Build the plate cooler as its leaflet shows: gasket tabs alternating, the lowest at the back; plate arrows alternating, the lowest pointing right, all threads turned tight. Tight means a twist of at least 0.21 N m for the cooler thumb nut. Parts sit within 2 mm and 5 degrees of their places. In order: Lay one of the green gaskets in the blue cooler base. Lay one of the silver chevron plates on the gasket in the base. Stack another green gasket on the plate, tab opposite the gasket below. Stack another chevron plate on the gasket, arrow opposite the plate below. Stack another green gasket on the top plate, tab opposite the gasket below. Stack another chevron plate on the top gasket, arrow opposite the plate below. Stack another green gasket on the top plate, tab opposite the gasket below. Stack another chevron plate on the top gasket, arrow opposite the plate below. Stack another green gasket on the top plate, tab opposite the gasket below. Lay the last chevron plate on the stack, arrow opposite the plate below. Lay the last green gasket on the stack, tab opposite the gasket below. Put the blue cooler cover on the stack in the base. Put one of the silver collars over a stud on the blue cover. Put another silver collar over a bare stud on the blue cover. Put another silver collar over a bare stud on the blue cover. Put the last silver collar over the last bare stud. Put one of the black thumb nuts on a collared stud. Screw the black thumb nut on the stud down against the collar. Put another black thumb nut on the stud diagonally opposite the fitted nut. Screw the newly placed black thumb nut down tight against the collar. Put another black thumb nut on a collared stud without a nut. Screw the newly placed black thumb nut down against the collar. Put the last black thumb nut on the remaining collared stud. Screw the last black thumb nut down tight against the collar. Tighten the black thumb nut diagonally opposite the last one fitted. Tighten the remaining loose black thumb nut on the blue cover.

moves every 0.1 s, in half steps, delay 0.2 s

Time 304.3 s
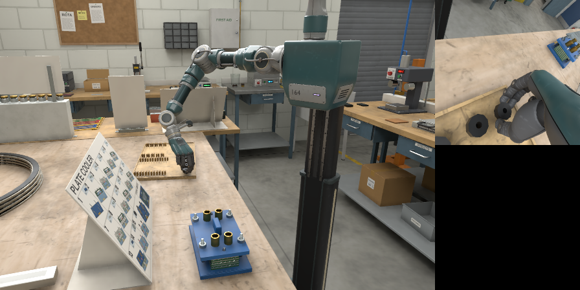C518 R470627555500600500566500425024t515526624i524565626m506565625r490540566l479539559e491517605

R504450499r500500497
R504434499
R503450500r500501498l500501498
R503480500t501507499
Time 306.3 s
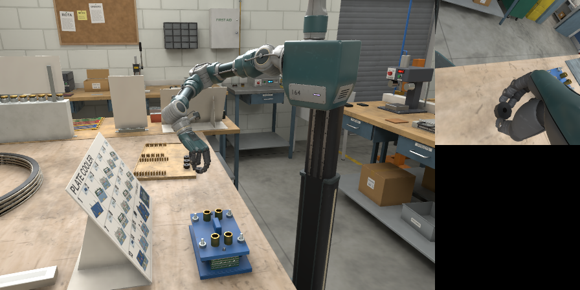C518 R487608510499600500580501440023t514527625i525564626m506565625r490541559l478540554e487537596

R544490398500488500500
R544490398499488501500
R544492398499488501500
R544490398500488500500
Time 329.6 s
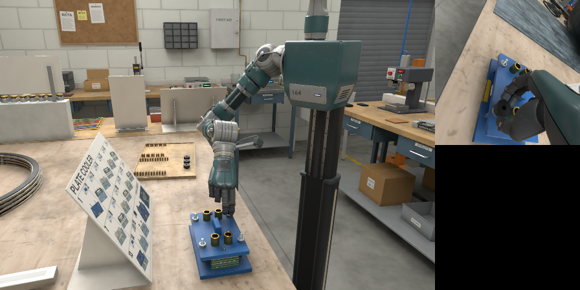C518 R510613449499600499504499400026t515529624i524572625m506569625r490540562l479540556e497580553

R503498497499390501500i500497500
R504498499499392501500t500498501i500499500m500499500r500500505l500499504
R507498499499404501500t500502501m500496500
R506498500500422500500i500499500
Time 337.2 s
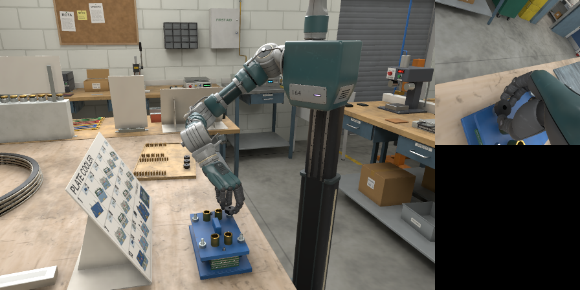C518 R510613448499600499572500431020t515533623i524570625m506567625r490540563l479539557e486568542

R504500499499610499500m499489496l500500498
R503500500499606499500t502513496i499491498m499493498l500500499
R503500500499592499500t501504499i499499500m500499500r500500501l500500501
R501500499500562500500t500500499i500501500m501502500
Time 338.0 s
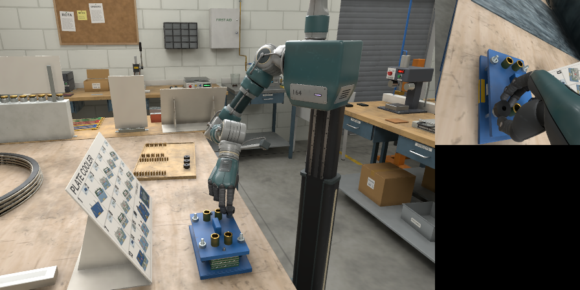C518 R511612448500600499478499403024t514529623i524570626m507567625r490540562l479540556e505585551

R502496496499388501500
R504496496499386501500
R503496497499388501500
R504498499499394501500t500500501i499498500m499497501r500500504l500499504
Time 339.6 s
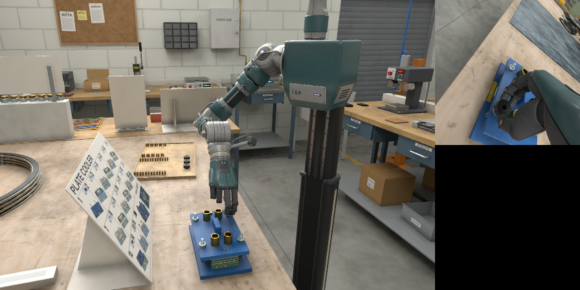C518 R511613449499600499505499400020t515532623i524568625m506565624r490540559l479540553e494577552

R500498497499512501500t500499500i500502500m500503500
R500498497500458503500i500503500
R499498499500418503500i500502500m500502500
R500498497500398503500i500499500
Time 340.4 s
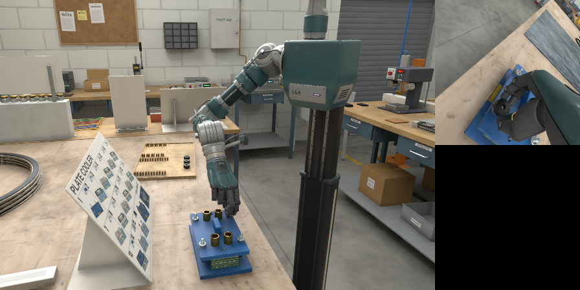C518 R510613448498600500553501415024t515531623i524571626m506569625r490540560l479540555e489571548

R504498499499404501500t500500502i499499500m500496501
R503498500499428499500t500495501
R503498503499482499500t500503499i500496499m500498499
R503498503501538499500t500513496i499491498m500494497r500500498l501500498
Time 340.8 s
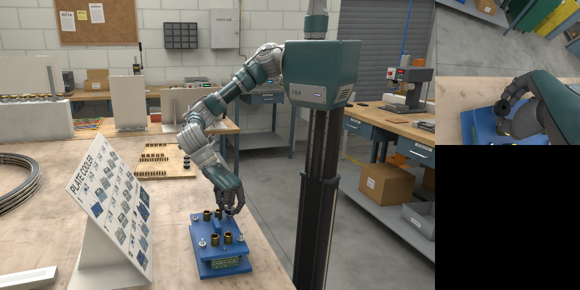C518 R510613448499600498592501461025t516529625i524572626m506567626r491540566l478539559e486567537

R501498504501578499500t501523493i499487497m500490496r500500497
R501498501500598497500t503522492i498487497m500489495l501500497
R503498500500608497500t504522492i498486496m500487495r500500497l501500497e522530570
R503498500500610497500i498485496r500500497e549554555
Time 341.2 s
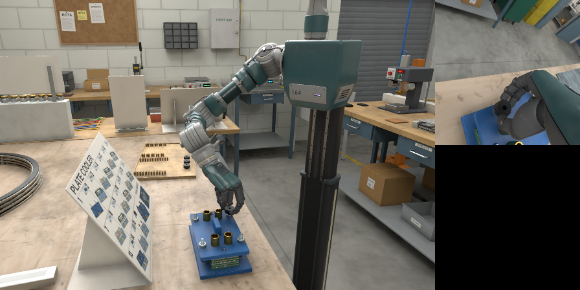C518 R510613448499600499570500429020t514533623i524570625m506566625r491540564l479539557e487568544

R503498500499610499500l500500498
R503500500499606499500t503517494i498488497m500491496r500500498l500500498e572566518
R503500500499594499500t501507498i499496499m500497499r499500500l501500500
R503500500499576499500t499500500i499501500m500501500r500500501l500500501
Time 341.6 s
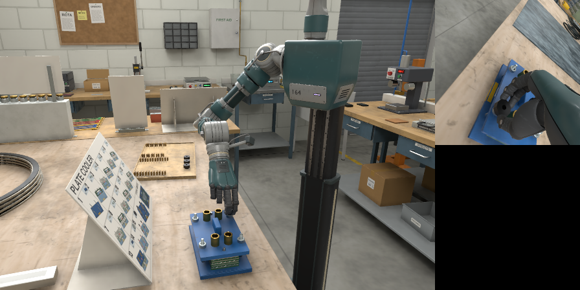C518 R511613449499600499510499400019t515532624i525569625m506565625r491540561l479539555e494577552

R501500499500546500500t500499500i500502500m500502500
R501500499i500503500m500503500l500500501
R501500499500504503500t502499500i500503500m499503500
Ri500501500
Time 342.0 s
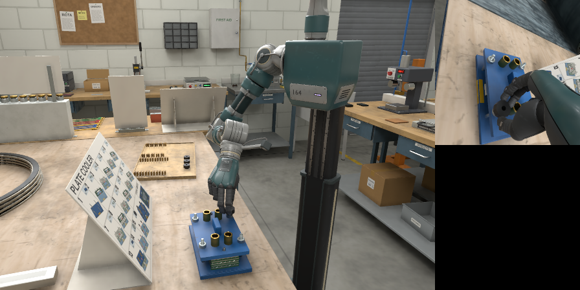C518 R511612448500600498465499406024t513529624i524570625m507566625r491540561l479539555e506587551

Ri500499500m499503500
R500500500500496500500i500497500m499503501
R500498500501476501500t501501499i500498500m499504501
R500498497500448503500
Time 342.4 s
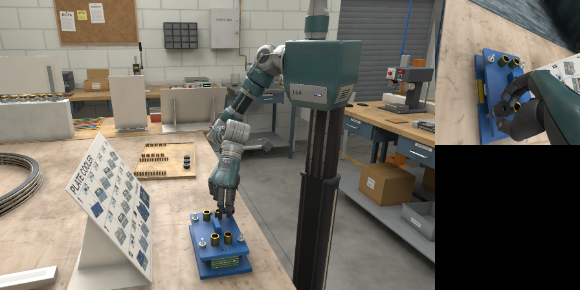C518 R511613448499600498465498406026t514528624i524571625m506567624r491540562l479539555e507587551

R500498497500420503500
R501498499500402503500m501500500
R500496497499392501500m501499500
R502496496499388501500e449448460
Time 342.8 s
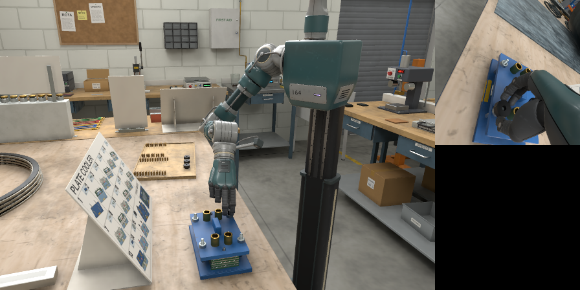C518 R511613449499600499505499400027t516528623i524570625m505571625r491540562l479539556e499581552

R503496497499388501500i500499500m500499500
R504496499499390501500t499498501i499499500m500498500r499500505l500500504
R503498500500404500500t499500501m500495500
R503498500500426500500t500501501
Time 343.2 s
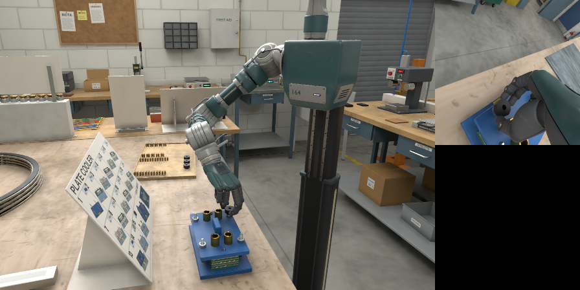C518 R510613448498600499574501433026t516529623i524571626m506570625r491540562l479539556e488571545

R504498502500478500500t500501500i500497500m500499500r500500501l500500501
R503498503499532499500t500510497i499493498m500496498r500501498l500500498
R501498504500574497500t501519493i499489497m500492496r500500497
R503498503500598497500t502521492i499488496m500489495r500500497l501500497
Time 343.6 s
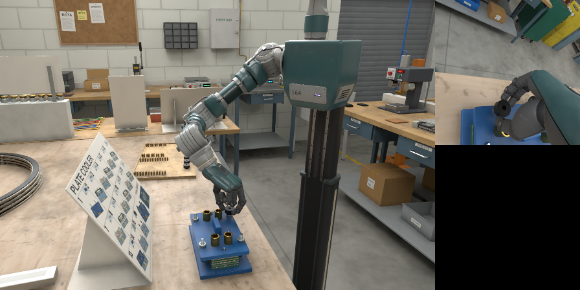C518 R510613448499600499592500462024t516529624i524570626m506567625r490540566l479539559e487567534

R503498500500608497500t504520493i499487497m499488495r500500497l501501497
R504498502500610497500r500500497
R506498500500610497500i498487497r500500497l500500498e547548538
R506498500499608499500t503517494i498489497m500491497l500500498
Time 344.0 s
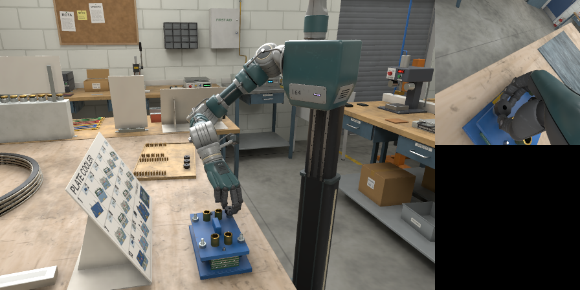C518 R510613449499600499548500412020t515532623i524569625m506566624r490540562l479540556e489571548

R504498499499598499500t501507498i499496499m500497499r500501500l500500499
R504498499499580499500t499500500i500501500m500501500r500500502l500500501
R503498497499530501500t500499500i500502500m500502500
R500498497500474503500t500499500i500502500m500502500r500500501
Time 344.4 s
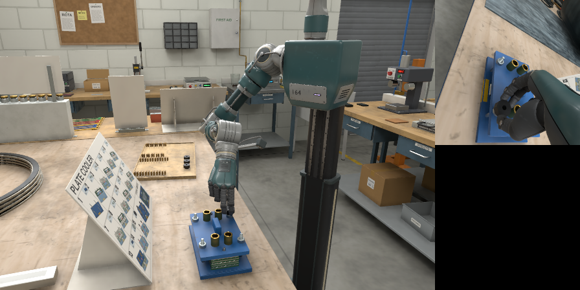C518 R511613449500600499478499402021t515531623i524568625m506566625r490540560l479540554e500581552

R499498499500428503500i500502500m500502500
R500498497500404503500i501500500m500501500
R500496497499394501500i500499500
R502496496499392501500i500498500e450448464
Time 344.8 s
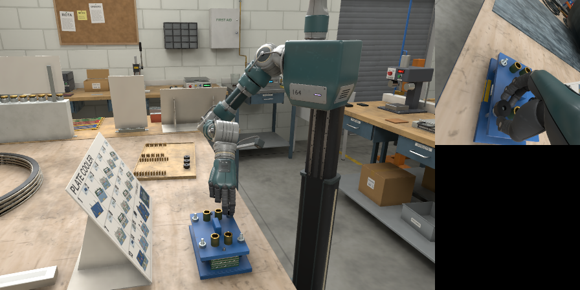C518 R511613449499600499502499400025t515529624i524571625m506568625r490540562l478540555e498580552

R502496496499390501500t500501499
R504498499499390501500t500498501i499499500m501500501r500500504l501499504
R504498499499402501500t500501501m501497501
R506498500500420500500m500496500
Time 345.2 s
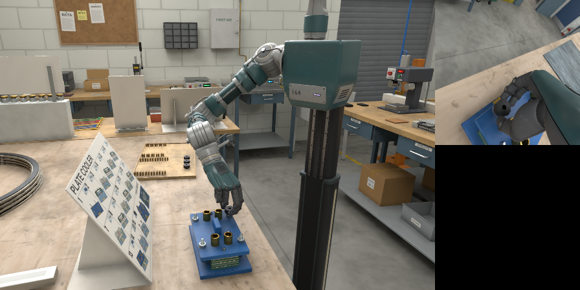C518 R510613448498600499571501430025t515530623i524571626m506568625r490540562l478540555e487569546

R504498502500466500500t501504499i500495499m500498499l500500501
R501498501501522499500t501513496i499491498m500494497r500500497l500501498
R501498504501568499500t500515495i499491498m500493497
R503498503500594497500t501516495i499491498m500492497l501500497
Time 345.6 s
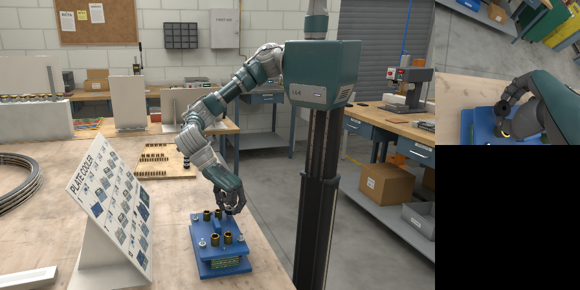C518 R510613448499600499593500464024t516530624i524569625m506567625r490540566l479539559e485566534

R504498502499606499500t502517494i499490497m499491496r500500497l501500498e520530574
R504498502499610499500t503519493i498488497m499489496l501500498e545552559
R506498500500610497500t503519493r500500497l500500498
R504498499500610497500t503520493i498487497m500489496e569564521
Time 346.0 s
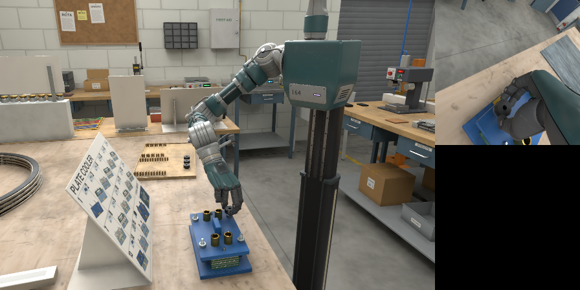C518 R510613449499600499552500414021t514532623i524569625m506567625r490540562l479540556e487569547

R504498499499600499500t501510497i500494498m500495498r500500499
R504498499497586500500t499500500i501500500m500501500r500500501l500500501
R501498499499542501500t499499500i500502500m500502500
R500498497500484503500t500499500i500502500m500502500
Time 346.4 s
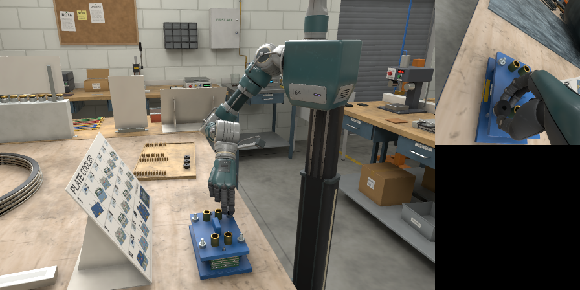C518 R511613449500600499481499402021t515531624i524568625m506566625r491540560l479539554e500582552

R499498496500436503500i500502500m500502500
R499498499500408503500i500501500m500501500
R499498499499396501500i500499500
R500496497499392501500i500498500
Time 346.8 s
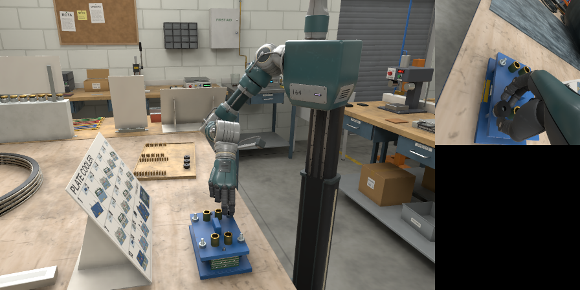C518 R511613449499600499508500400026t514529624i524571625m506569625r491540561l479540555e496578552

R503496497499390501500i500497500e462460448
R504498499499390501500
R504498499499400501500t500501501i499500500m501496501r500500505l500499505
R504498499499414501500
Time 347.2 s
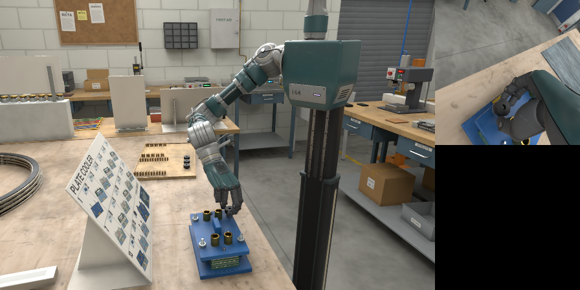C518 R510613448499600499569500427025t515529624i524570625m506569625r491540561l479540555e488570546

R504498502500454500500m500499501
R503500503501512499500t501507498i500494499m500497498r499501500l500501500
R503500503501562499500t500517494i499489498m500493496r500500497l501500497
R503500503501590499500t502524491i499486497m500489495l501501497
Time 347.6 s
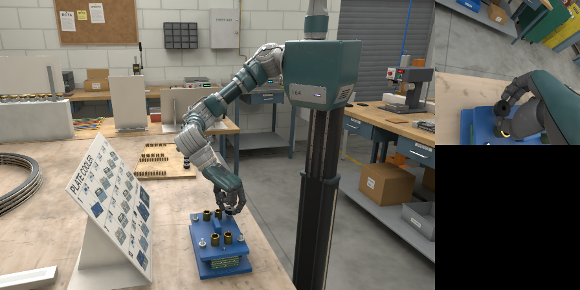C518 R510613448500600498594500466025t516529625i523571626m506567626r491540566l479539560e486567534

R503498503500604497500t504522492r500500497
R504498502499610499500t505522492i498486497m499488496r500500497l501500497e540546564
R506498500499610499500i498486496l500500498e562562546
R506498500499610499500t505521492r500500497l500500498
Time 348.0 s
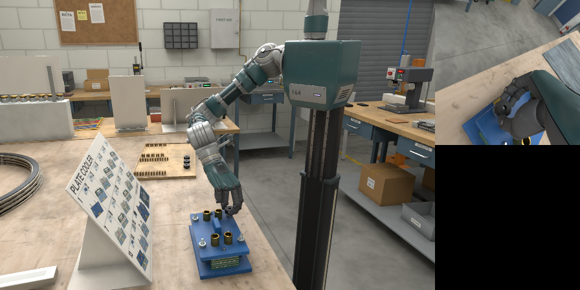C518 R510613449499600499555500416020t514533623i524569625m507567625r490540562l479540557e488570546

R504500499499602499500t503512496i499492498m500494498r500500499
R504500499499588499500t500501500i500499500m501500500r500500501l500500501
R501498499500554500500t500499500i500502500m501502500
R500500497500498500500i500503500m500503500
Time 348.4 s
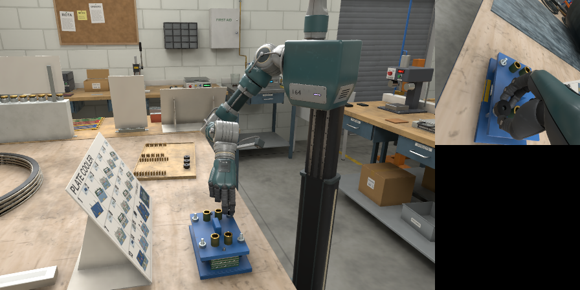C518 R511613449500600499484499401020t514531624i525569625m506565625r491540560l479540554e501582553

R500500497500446503500t501499500i500503500m500503500
R500498497498414504500t501499500m500503500
R500496497498398504500i499500500m500501500
R500496497499390501500t500500499i500499500e439444473
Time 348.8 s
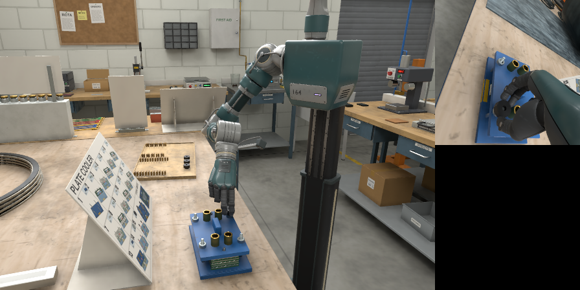C518 R511613449499600499495499400026t514529624i525572625m506569625r491540561l479539556e502583552

R502496496499388501500t500497500i500498500r500500502l501500501
R504496496499388501500l500500502
R504496499499398501500t501502501i499499500m500496501r499500504l500500504
R506498500500414500500
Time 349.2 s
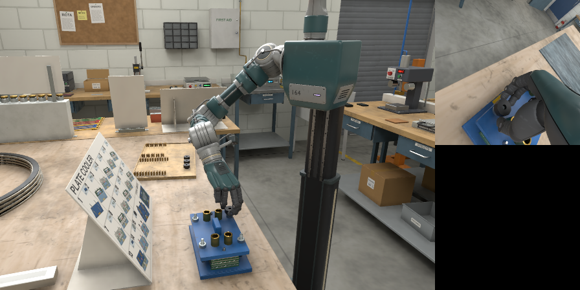C518 R510613448498600499566500425028t514527624i525572626m506569625r491540562l479539556e489572547

R504498502500438500500t501500500i499498500m500501500
R503498500500468500500t501504498i500495499m500499498l501500500
Rt501512496i499492498m500495497r500501498l500500497
Rt501520493i499488497m500490496r500500497l501500497
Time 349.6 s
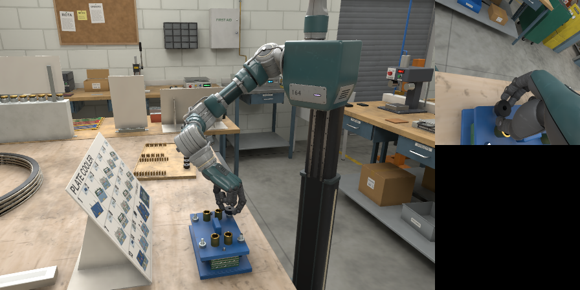C518 R510613448500600498595500470025t516529624i524570626m506568626r490540566l479539560e487567534

Rt501517494
R503498500500512500500t502519493i499487496m499490496r500500497l501501498
R503498500500538500500r500500497l501500498
R503498500500566500500t501513496i498491498m500493498l500500498
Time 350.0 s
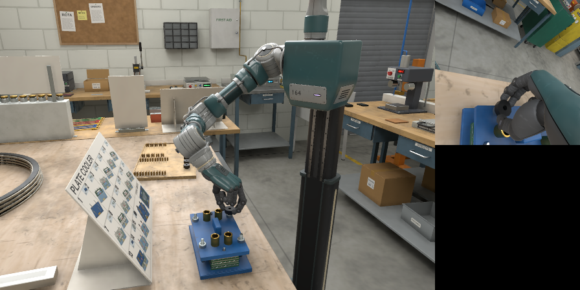C518 R510613448500600498595500469020t516532623i524569625m506567624r490540563l479540556e487567533

R501498501501588499500t501512496i498492498m500495498r500501497l500500498
R501498501500600497500r500501497l500500498
R503498500500606497500m500494498l500501498e528532565
R503498500500608497500r500501498l500501498
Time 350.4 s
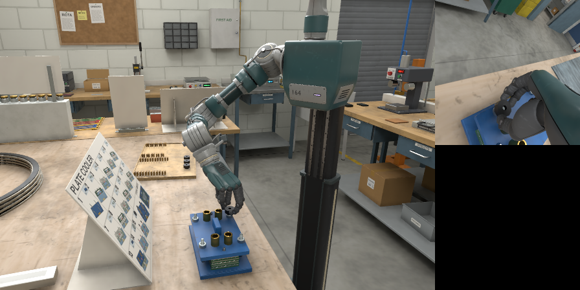C518 R510613448499600499570500428021t516532623i524569625m506567624r490541559l479540554e488570543

R504500499500608497500t502514496i498490498m500493498r500501498
R504500499499602499500t501509498i499494499m500496499r500500499
R503500500500588500500t500502500i500499500m500499500r500499501l500499501
R501500499500556500500t500500499i500502500m500502500
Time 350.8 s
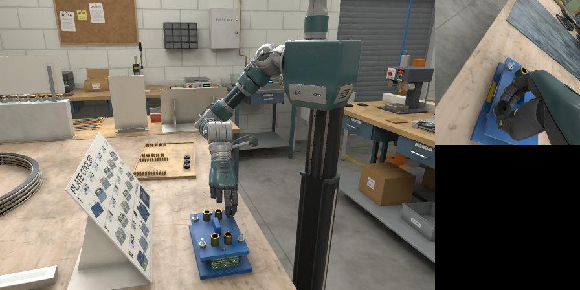C518 R511613449500600499501499400021t515531623i524568625m506566624r490542557l478541552e495578552

R501500499501500501500t501500500i500503500m500502500r500500501
R500500500500448503500t501501499m500502500
R500500500501414504500i500501500
R500500500500398503500i500499500e434440494
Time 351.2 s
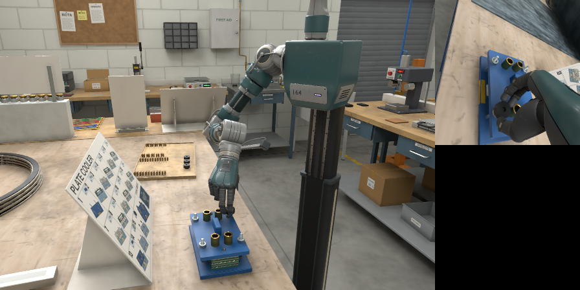C518 R511613448499600499479498402025t515528624i524570625m506567624r490541558l478540553e503584551

R500500497500392503500t500501500
R502500496500390503500i500498500
R503498497501390501500
R504498499500394500500t500500501i500499500m500498501r500499508l501499507
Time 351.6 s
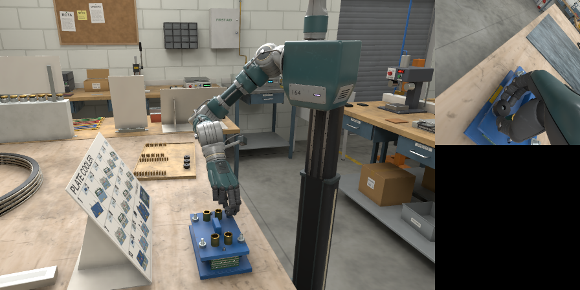C518 R510613448498600499548500412025t515529623i524570625m506568624r490541558l478540553e490573550

R504498502500408500500t499501501i499500500m500497501
R506498503500438500500t499497501i500499500m500496501
R503500503501494499500t500504499i500495499m500498499l500500501
R501500501501546499500t500513496i499492498m500494497r500501498l500501498
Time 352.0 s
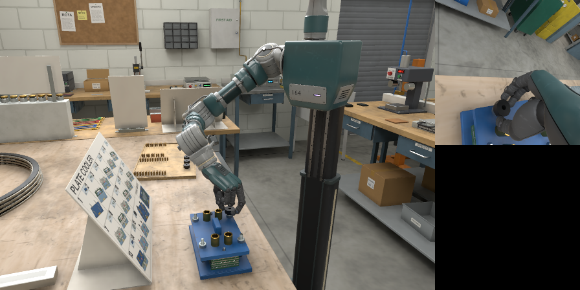C518 R510613448499600498593500463025t516529624i524571626m506567626r490540565l479539559e486566536

R501500504501584499500r500500497l501500497
R503498503500602497500t502514496i499492498m500492497r500500497l501501497
R504498502500608497500t504516495i499490498m500490496r500500497l501501497e537544569
R504498502500610497500t504519494i499489497m499489495r500500497e559562551
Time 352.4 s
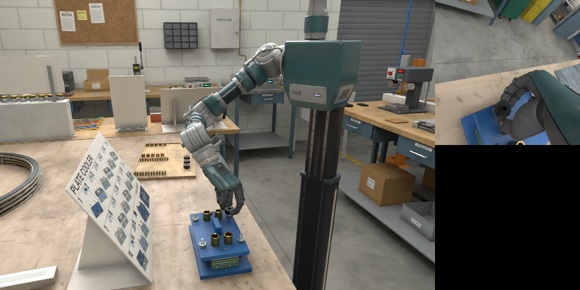C518 R510613448499600499574500432022t514531623i524569625m506567625r490540564l479539557e486568541

R504500502499612499500t504521493i498488497m499488495r500500497l500500498
R506500500499608499500t503515495i498492498m499492497l500500499
R504498499499592499500t501504499i499498500m501498500r500500501l500500501
R504500499499572499500t500499500i500501500m501501501
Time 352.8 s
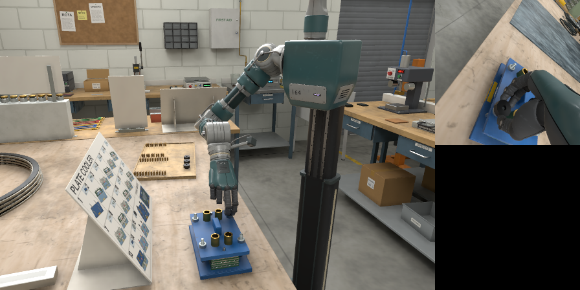C518 R511613449499600499505499400021t515531624i524568625m506566624r490540560l479540554e496578552

R501500499500542500500t500499500i500502500m501502500
R501500499501518501500t501499500i500503500m500503500
hold
Ri501500500
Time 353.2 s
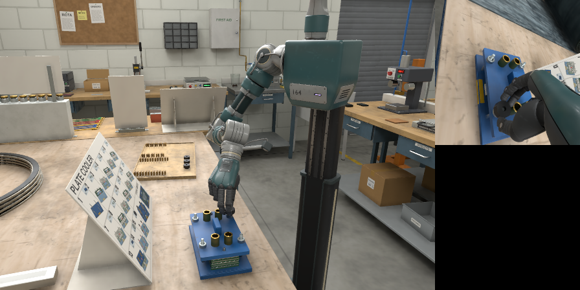C518 R511613448500600499464498407026t513528624i524570625m507568625r490540562l479540556e507587551

Rt501500500m499503500
Rt501498500i500501500m499504500
Ri500501500m499504500
Rm500504500
R501496501
R498470504500498500500
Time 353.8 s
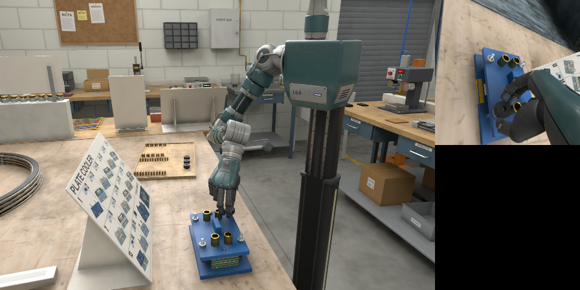C518 R511613448499600499463499407031t515526624i524572625m506571625r490540562l479540556e507587550

R494444508500494500500
R476442528500484500500t500499500m500499500r500500501
R460460548500472500500t500497500i499500500r500500502l500500502
R447474566499464501500l500499502
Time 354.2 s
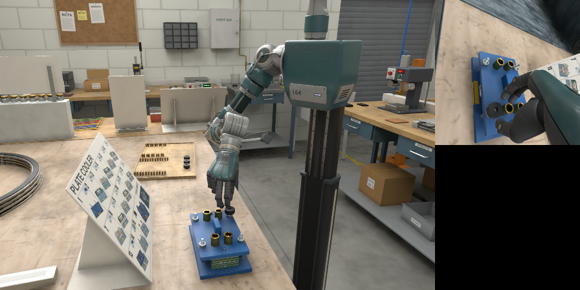C518 R510606450499600499466499406032t515525624i525572625m507574625r490540562l479540556e505586550

R444482575499462501500t500497500m500499500r500500502l500499503
R445490582500462500500r500500502
R446496583500460500500
R448500587500460500500r500500502l500500501
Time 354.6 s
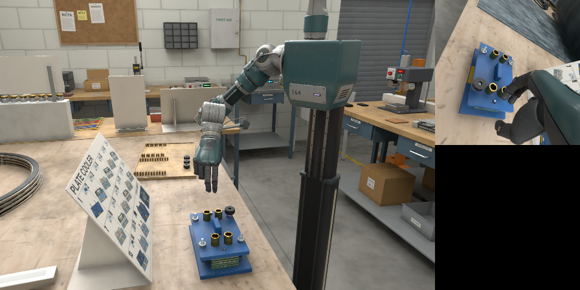C518 R498601464499600499490498400035t515522624i524572625m507573625r491540564l479539558e495575565

R450502590500460500500
R453506593501462501500
R456510596501462501500
R460514598500460500500
